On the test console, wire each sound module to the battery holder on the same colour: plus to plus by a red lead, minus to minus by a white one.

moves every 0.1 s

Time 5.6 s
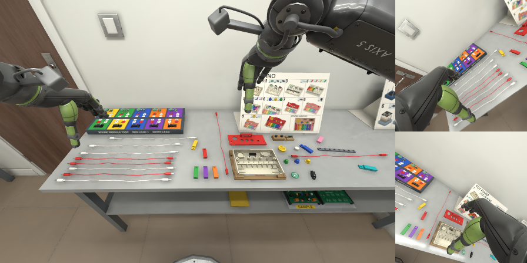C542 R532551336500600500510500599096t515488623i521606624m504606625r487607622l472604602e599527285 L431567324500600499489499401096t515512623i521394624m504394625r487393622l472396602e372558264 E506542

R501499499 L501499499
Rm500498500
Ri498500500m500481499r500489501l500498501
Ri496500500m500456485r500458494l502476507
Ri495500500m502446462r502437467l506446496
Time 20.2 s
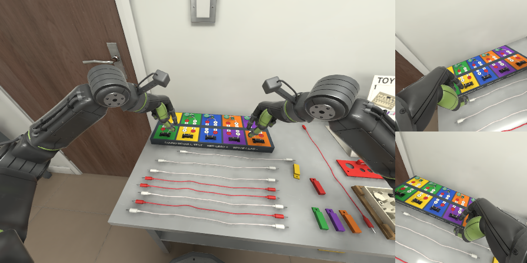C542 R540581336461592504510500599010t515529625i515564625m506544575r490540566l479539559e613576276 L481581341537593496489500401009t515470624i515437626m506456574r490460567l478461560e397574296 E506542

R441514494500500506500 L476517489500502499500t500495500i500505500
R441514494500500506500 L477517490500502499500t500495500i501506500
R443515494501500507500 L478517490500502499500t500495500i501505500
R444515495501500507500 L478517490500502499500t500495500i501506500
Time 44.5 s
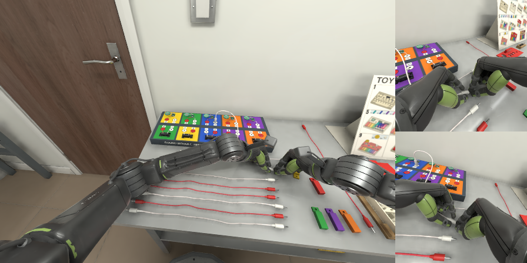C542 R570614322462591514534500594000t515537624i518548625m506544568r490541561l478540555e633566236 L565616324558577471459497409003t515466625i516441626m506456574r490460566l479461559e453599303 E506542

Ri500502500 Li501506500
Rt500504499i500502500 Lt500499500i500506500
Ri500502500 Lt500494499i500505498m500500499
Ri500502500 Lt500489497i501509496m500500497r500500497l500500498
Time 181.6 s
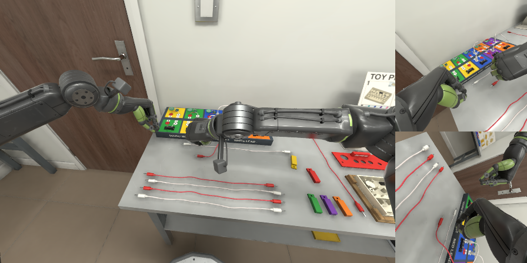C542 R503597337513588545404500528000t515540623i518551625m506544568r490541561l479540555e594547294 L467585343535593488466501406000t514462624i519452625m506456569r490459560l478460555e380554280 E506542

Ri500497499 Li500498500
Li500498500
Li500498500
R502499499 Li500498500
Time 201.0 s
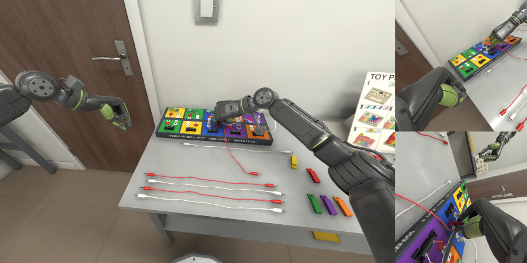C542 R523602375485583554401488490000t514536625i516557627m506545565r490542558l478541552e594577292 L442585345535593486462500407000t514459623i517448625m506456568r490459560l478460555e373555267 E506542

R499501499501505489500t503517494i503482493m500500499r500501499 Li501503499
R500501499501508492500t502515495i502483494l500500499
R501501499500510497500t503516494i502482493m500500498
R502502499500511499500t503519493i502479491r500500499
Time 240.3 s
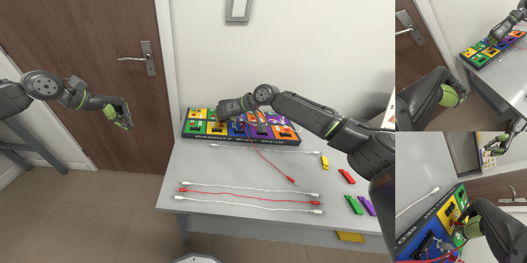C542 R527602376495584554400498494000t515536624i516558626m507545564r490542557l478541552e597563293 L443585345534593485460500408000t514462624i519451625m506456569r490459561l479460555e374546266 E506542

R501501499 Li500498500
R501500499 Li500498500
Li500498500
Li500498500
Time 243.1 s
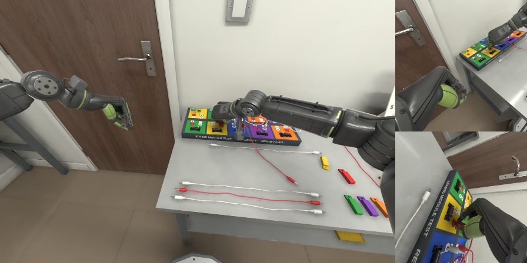C542 R526604376518584551406499533000t514538624i517557625m507545563r490543556l478542551e596554294 L443585345534593485460500408000t514462623i519451625m506456569r490459561l479460555e374546267 E506542

R505504499499484500500 Li500498500
R505505498499483499500 Li500498500
R505506499500484499500 Li500498500
R505506499500489500500 Li500498500
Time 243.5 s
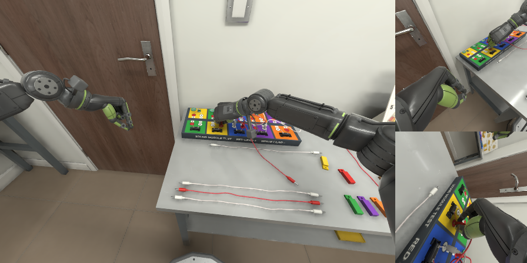C542 R527605376506583555401499511000t514538624i516557625m507545563r490543556l478542551e598557293 L443585345534593485460500408000t514462623i519451625m506456569r490459561l479460555e374546267 E506542

Li500498500
Rt506528487 Li500498500
Li500498500
R503505500499500499500t507530486i506470485 Li500498500
R505508500499494499500t507531484i506469483 Li500498500
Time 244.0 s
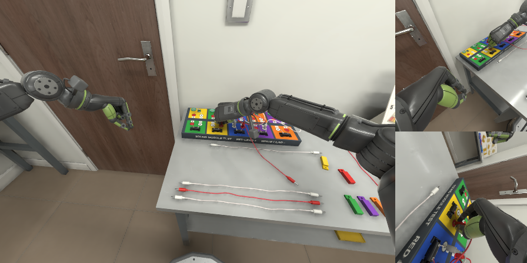C542 R527605376504583555400499509000t514538624i516557625m507545563r490543556l478542551e598558293 L443585345534593485460500408000t514462623i519451625m506456569r490459561l479460555e374546267 E506542

R506510500499488499500 Li500498500
R507513499498484499500 Li500498500
R508514500498483499500 Li500498500
R507513500499488499500 Li500498500
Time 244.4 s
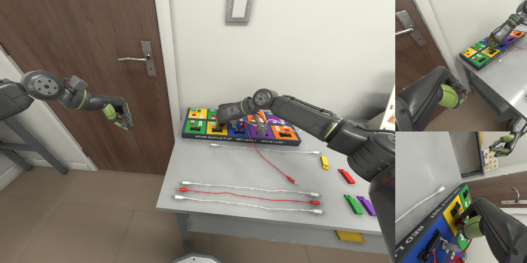C542 R528606376493584554401499489000t514540623i516558626m507545563r490543556l478542551e597564293 L443585346534593485460500408000t514462623i519451625m506456569r490459561l479460555e374546267 E506542

Li500498500
Li500498500
Li500498500
Rt507525489i505472487 Li500498500
R504507500t503511496i502488496 Li500498500
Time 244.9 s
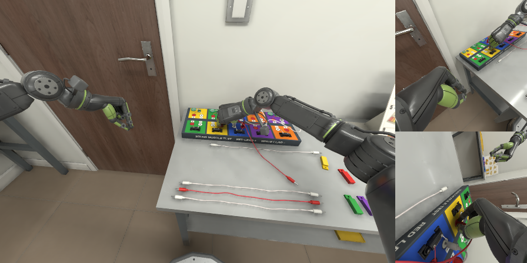C542 R528606376490583555401499484000t513540623i516558626m507545563r490543556l478542551e597565294 L443585346534593485460500408000t514462623i519451625m506456569r490459561l479460555e374546267 E506542

R503504500t500499500i500501500 Li500498500
R502501499t500497500i500503500 Lt501496499i500498500
R501497498t501495500i500504500e500494501 Li500498500
R501486492t501491500i499505499m500499504r500498503l500498502e505488499 Li500498500
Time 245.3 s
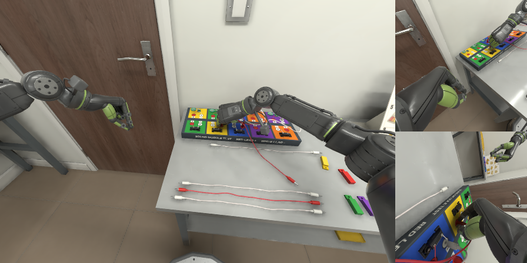C542 R528606375491584554401500485001t513537623i516562626m507545563r490543556l478542551e596564293 L443585345534593485460500408000t514462623i519451625m506456569r490459561l479460555e374546267 E506542

R502473486t501493501i499505499r500499504l500499503e512484494 Lt500496499e500499500
R503463481t501495501i499502500m499499508r500498506l501498505e514481492
R503459481t502498501r500500504l500499504e513479491 Li500498500
R502471487i500498500r500500503 Li500498500
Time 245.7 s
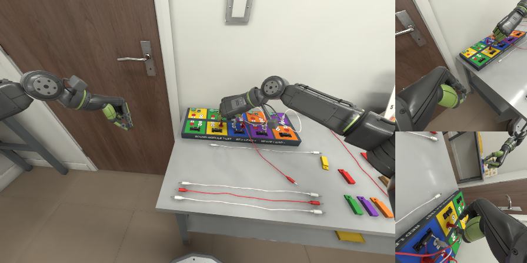C542 R529593368492584554401500485010t514529624i515566626m506543570r490541562l479540556e602556290 L443585345534593485460500408000t514462623i519451625m506456569r490459561l479460555e374546266 E506542

R501488495m500500502r500500502l500500502 Li500498500
R501498499m500500502 Li500498500
R501499500m500500502r500500502l501500502 Li500498500
R501499499500501501500m500501502r500499501 Li500498500
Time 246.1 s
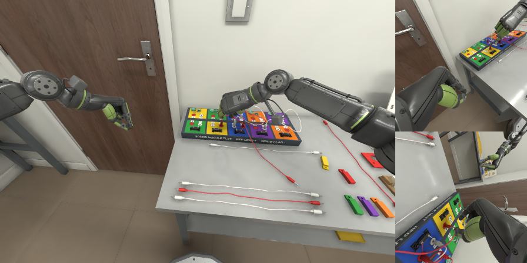C542 R529590367492584554401500484010t515529624i515565625m506543573r490541565l478540558e603554289 L443585345534593485460500408000t514462623i519451625m506456569r490459561l479460555e374546266 E506542

R503497494496508504500r500499501 L508498498500498500500i500498500
R506494487492518508500r500499501l500499501 L516497497500497500500i500498500
R508492484489524511500 L521496496500496500500i500498500
R508493483489525512500 L521496496500495500500i500498500
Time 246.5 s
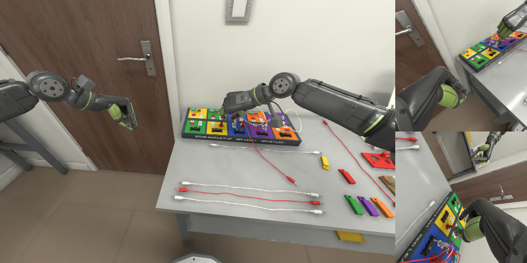C542 R531588363494589546401490507010t515529624i515565625m506544574r490540566l479539560e608553285 L448584345535593486464500407000t514462623i519451625m506456569r490459561l479460555e375545268 E506542

R507493483489525512500e516486484 L521496497500495500500i500498500e505490507
R508493483488525512500 L521497497500496500500i500498500
R508493484488526512500 L521496497500496500500i500498500
R508494483488526512500 L521497496500495500500i500498500
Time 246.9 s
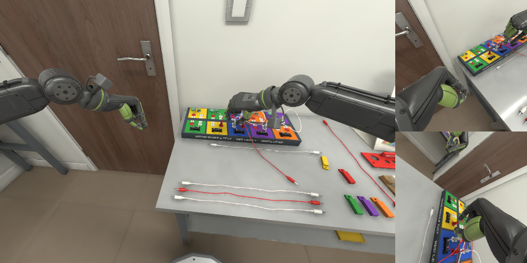C542 R534586356493594533413478545010t515529624i515565625m506544574r490540566l479539560e614547279 L457583344536593488470500405000t514462623i519451625m506456569r490459561l479460555e377541271 E506542

R508494483488525512500 L521496497501495500500i500498500
R508493483488525512500 L521496497500496500500i500498500
R508493484488525511500 L521496496500496500500i500498500
R509493484488526511500e508492488 L520497496500495501500i500498500
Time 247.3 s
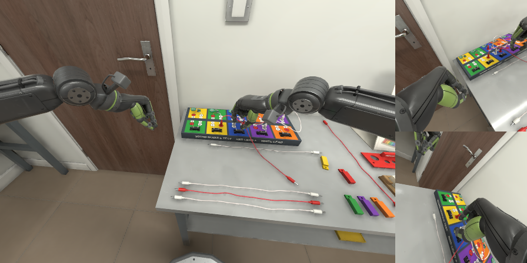C542 R537584348486597519440476576010t515529624i515565625m506544574r490540566l479539560e618544273 L466582343537593491476500403000t514462623i519451625m506456569r490459561l479460555e380537276 E506542

R509494483488526512500e506492489 L520497497500495500500i500498500
R508494482488525512500 L521497497500496500500i500498500
R508495483488525511500 L521497497500496500500i500498500
R508494483488525511500 L521496497500495500500i500498500e514486512
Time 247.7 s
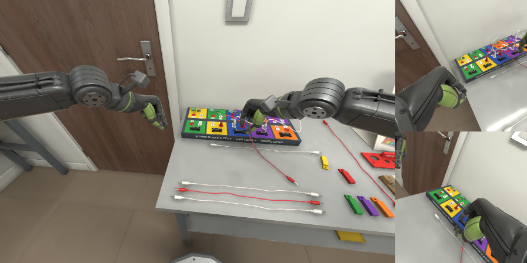C542 R540582341475596509476485596010t515529624i515565625m506544574r490540566l479539560e621542268 L475581342537593494483500401000t514462623i519451625m506456569r490459561l479460555e385533281 E506542

R508494483488525512500 L520496497500495500500i500498500e516485512
R508494482489525511500 L520496496500496500500i500498500
R506496487492517507500 L513498497500497500500i500498500
R502497495496507503500 L505499498i500498500
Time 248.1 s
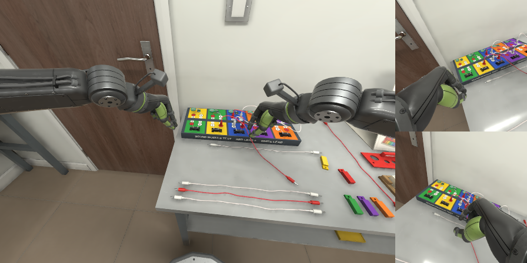C542 R543580335463593505510499599010t515529624i515565625m506544574r490540566l479539560e623541265 L482580341537593496489500401000t514462623i519451625m506456569r490459561l479460555e391528286 E506542

Li500498500
Li500498500
Li500498500
Li500498500
R500499498 Li500498500
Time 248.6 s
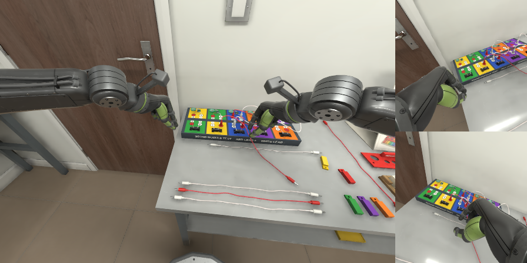C542 R543580335463593504511500599010t515529624i515565625m506544574r490540566l479539560e623541265 L483580341537593496489500401000t514462623i519451625m506456569r490459561l479460555e391528286 E506542

R499500498 L499499498i500498500
Li500498500
Li500498500
Li500498500
Li500498500
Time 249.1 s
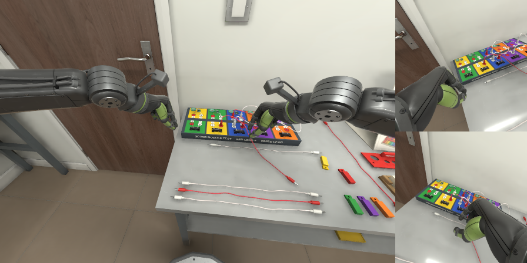C542 R543580334463593504511500599010t515529624i515565625m506544574r490540566l479539560e623541265 L482580341537593496489500401000t514462623i519451625m506456569r490459561l479460555e391528285 E506542

Li500498500 B498498500
Li500498500 B490492500
Li500498500 B477483501
Li500498500 B465475501
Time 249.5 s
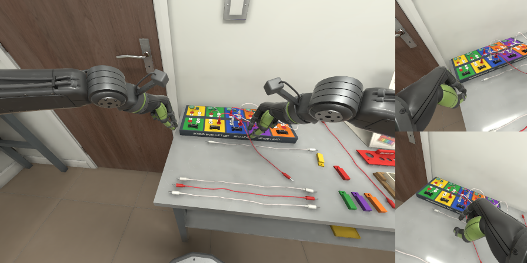C542 R543580333463593504511501599010t515529624i515565625m506544574r490540566l479539560e623541265 L483580340538592496489500401000t514462623i519451625m506456569r490459561l479460555e391528285 E506542

Li500498500 B458469501
Li500498500 B456468500
Li500498500 B459470501
Li500498500 B467476501
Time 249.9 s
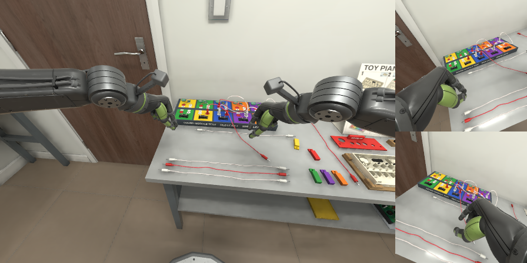C542 R542580335463593505511500599010t515529624i515565625m506544574r490540566l479539560e621541268 L482579341537593496489500401000t514462623i519451625m506456569r490459561l479460555e389528289 E506542

Li500498500 B479485501
Li500498500
Li500498500
Li500498500
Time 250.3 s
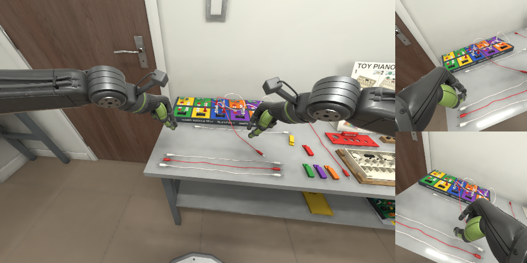C542 R542580335463593504511500599010t515529624i515565625m506544574r490540566l479539560e623541265 L482580341538593496490500401000t514462623i519451625m506456569r490459561l479460555e391528285 E506542

Li500498500
L502497497i500498500
Li500498500
Li500498500
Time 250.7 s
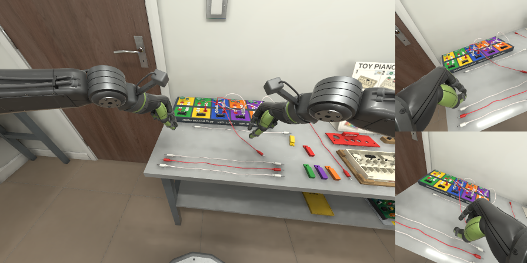C542 R543580334463593504511500599010t515529624i515565625m506544574r490540566l479539560e622541265 L482580341537593496489500401000t514462623i519451625m506456569r490459561l479460555e391528286 E506542

Li500498500
Li500498500
Li500498500
R502501499500502500500t500505500i501496500 L507501499500502499500t501497499i500497500
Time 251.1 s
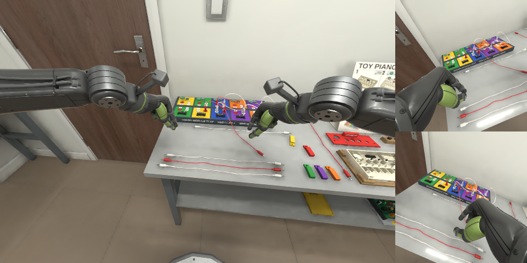C542 R543580334463593504512500599010t515529624i515565625m506544574r490540566l479539560e623541265 L483580341538593496489500401000t514462623i519451625m506456569r490459561l479460555e391528285 E506542

R509507498501509500500 L529507500498509497500t500502499i499493501m500500501r500500501l500500501
R516513498501515501500t500505500i500496500 L550512502497515496500t500510500i498485502m500500504r500501503l500500502
R520515499500517501500t500505500i500496500 L559515503496518495500t500513500i498480502m500500505r500502503e537504534
R520515499500518501500t500504500i500496500 L560515503496518494500t500510501i497481501m500500504r500501503l500500502e539508533
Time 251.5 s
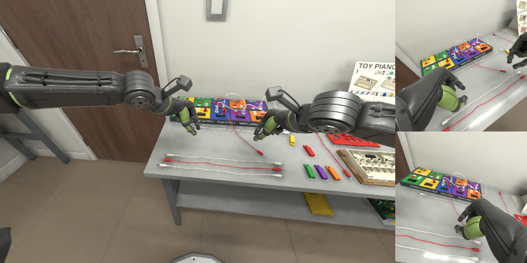C542 R549585334464592512532500595000t515536625i516559625m506544574r490540566l479539560e624543263 L503586341541590482467496406011t514472623i517436628m506456573r490461564l478460557e402529296 E506542

R518515498501518501500t500505500i501495500 L559515503497518494500t501504501i499493498l500500502e541514532
R518515498501518500500t500505500i501495500 L559515502497518494500t501500501e543522531
R518515498500518500500t500505500i501495500 L560515502496518493500t501498500i500502499r500499501e546530529
R518515499500518500500i500495500 L560515503496518493500i499501500l501500501e548538526
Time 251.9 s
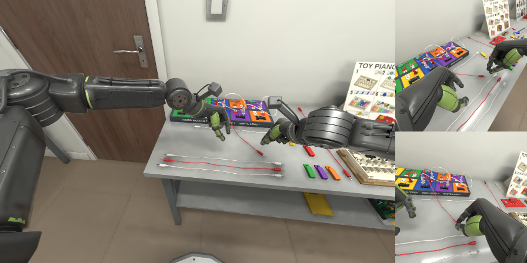C542 R557592334467592522556500583000t515541625i517554626m506544574r490540566l479539560e625546262 L529593341541584465443494418014t514473624i516433626m506456574r490460566l478460559e420537309 E506542

R518517499501518500500t500504499i500496499r500500499l500500499 L559515503497518494500e553543522
R517519499501517500500t500506498i501495498m500500497r500500498l501501498 L559516503497518494500t500499500i499500500l500501501e559543516
R514523498500514501500t500507498i501495498r500500497l501500497e499506503 L558518502497518493500e564544508
R510524499500510501500m500500497r500500497l501500497e498508504 L552522502497515494500
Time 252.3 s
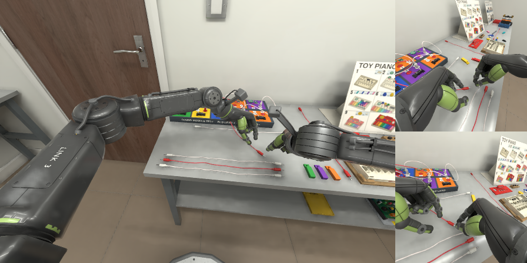C542 R564602334472591530574500568000t515542625i517553626m506544571r490540564l479539557e624549263 L554600341537578450423495436012t515472624i515433626m506456574r490460566l478461560e445556316 E506542

R504525499500505500500m500500497l500500498 L533532501498510496500t500499501
R500522498500502499500r500501498 L515535500499505498500
R498511499l500501499 L503520500t500499500
Rt501505498m500500499 L500505499501500499500
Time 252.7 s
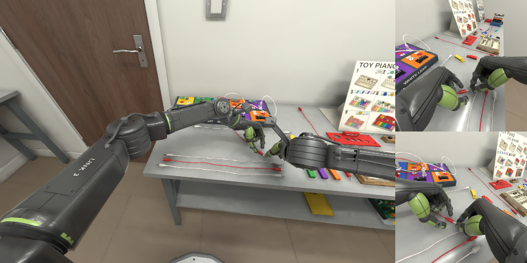C542 R565609334473591531576500565000t515542625i517553626m506544569r491541561l479540556e624552265 L560611341535576446419496442011t515471624i515433626m506456574r490460566l478461560e458568314 E506542

Ri501495498r499501499
hold
R500501501t500504499i501496499 L500500501
R499505506t500504498 L503505504
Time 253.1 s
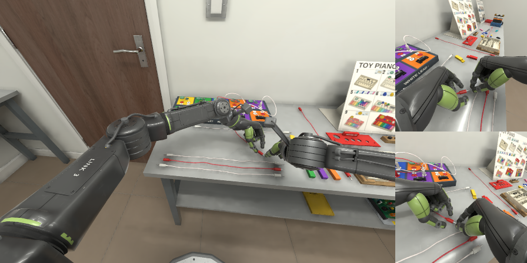C542 R565610335473591531576500565000t515542624i517554626m506544568r490541561l479540555e624552265 L561611342535577446419497442011t515471624i515433626m506456574r490460566l478461560e458568314 E506542

R499509509500499500500 L506509506500499500500
R499510507 L505509504
R499508502 L501507502
R499506500 L499506500
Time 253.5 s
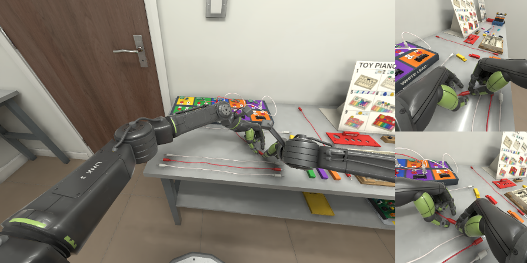C542 R565614338473591531575500566000t515542624i517553626m506544568r490541561l479540555e623554267 L563616343536577446419496441011t515471624i515433626m506456574r490460566l478461560e462570313 E506542

R499506499 L499506499
hold
Li500501500
Li500502500
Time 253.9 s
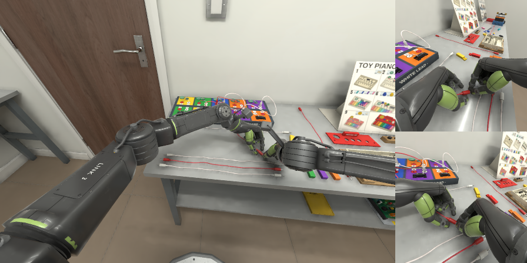C542 R565615338473591531575500566000t515544623i517553626m506544568r490541561l479540555e623555267 L563617343536577447419497441011t515471624i515433626m506456574r490460566l478461560e463572313 E506542

hold
Rt500504500i500496499 Lt500498500i500505499
Lt500496500i500507499
L498500500i500506500
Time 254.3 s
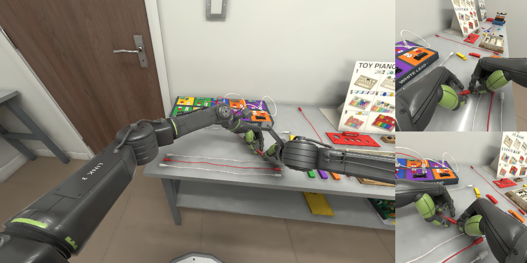C542 R565615338473591531575500566000t515544624i517553626m506544568r490541561l479540555e623555267 L563617343536577447419496441006t515468624i516439625m506456574r490460566l478461560e463572313 E506542

Lt500496500i500504500
R499502500 Lt500496500i501505500
L499499500t500496500i501506500
Lt500501500i500503500
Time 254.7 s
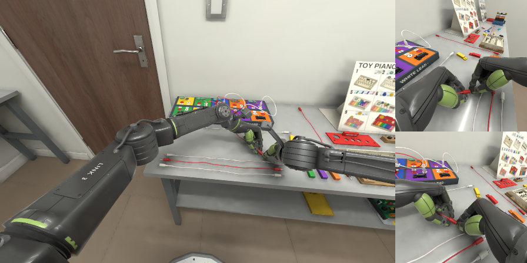C542 R565615338473591531575500566000t515544624i517553626m506544568r490541561l479540555e623555267 L563617344536577447419496441001t515466625i516443626m506456574r490460566l478461560e463572313 E506542

Ri501495498 Lt500494499i501507498m500500499l501500499
Lt501488497i502511496m500500497r500500497l501500497
Lt500491498i501507498
Lm500500497r500500497l501500497
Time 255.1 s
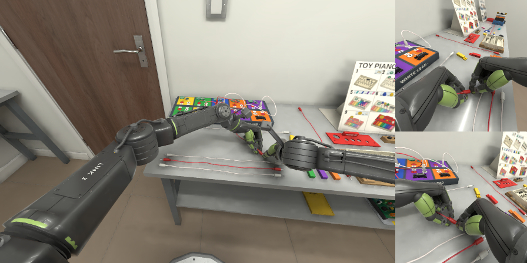C542 R565615338473591531575500566000t515544624i517553626m506544568r490541561l479540555e623555267 L563617344536577446419496441000t515465625i516444626m506456571r490460563l479461557e463572313 E506542

Lm500500497r500500497l500500497
Lm500500497
R502493495t501507498i501492498 Lt501491497i502509497m500500497r500500497l500499498
R507479489500499500500 L499498499m500500497r500499498
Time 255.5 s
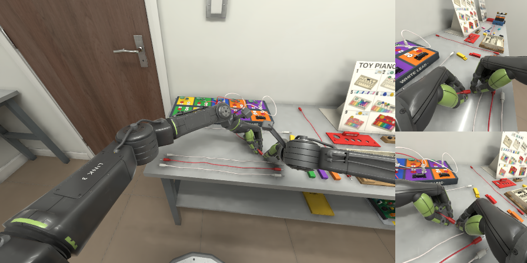C542 R566613337473591531575500566000t515544624i517553626m506544568r490541561l479540555e623555266 L563617343536577446419496441000t515465625i516444626m506456568r491460560l479461554e463572313 E506542

R514470488500491500500i501492497 L499487499t500490497i501510497m500500497l500499499
R520469489499481499500t501505498i501493498 L499472498i501509497m500499498r499499498l500499499e498483504
R523472492499473499500t501507497i501492497m500500501r500500501 L496462499501501500500t501491498l500499499e494476504
R523476494499470499500t502510496i502489496m500500501r501500500 L491460499503502501500m500500499r500499499l500499499
